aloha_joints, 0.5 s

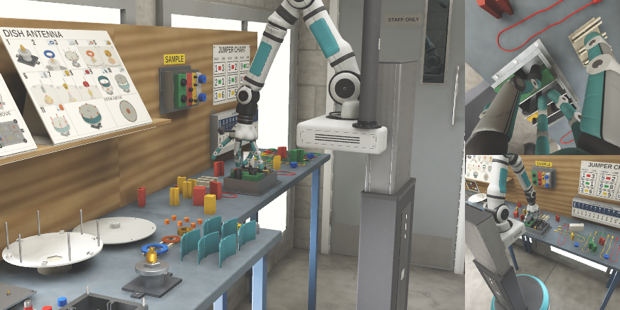R joints -7 22 135 9 18 84, 448 58 102, 10 6 -99, 8 -100 -5, 20, tips 0 -18 147, 97 -31 140, 10 15 147, -11 15 146, -97 -32 140. Torso joints 778. Base. Camera -515 1938 540, 46 -87 -19, -88 -47 0
[-0.116, 0.381, 2.349, 0.158, 0.311, 1.464, 0.13, 0.000, -0.018, 0.147, 0.097, -0.031, 0.140, 0.010, 0.015, 0.147, -0.011, 0.015, 0.146, -0.097, -0.032, 0.140, 0.778, 0.000, 0.000, 0.000]

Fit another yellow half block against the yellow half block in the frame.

[-0.310, 0.428, 2.222, 0.081, 0.394, 1.655, 0.14, 0.000, -0.019, 0.146, 0.112, -0.036, 0.130, 0.011, 0.015, 0.147, -0.011, 0.016, 0.147, -0.112, -0.036, 0.129, 0.778, 0.000, 0.000, 0.000]
